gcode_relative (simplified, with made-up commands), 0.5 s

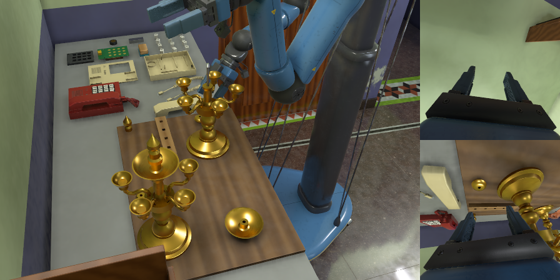R 378 -64 128, 62 23 -75, -35 94 0, 70. L 581 350 618, 95 25 -17, -26 97 0, 64. Base. Camera 689 1064 955, -20 -72 -66, -96 27 0

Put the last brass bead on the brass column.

T1 G91 G1 X26.8 Y-10.2 Z-66.2
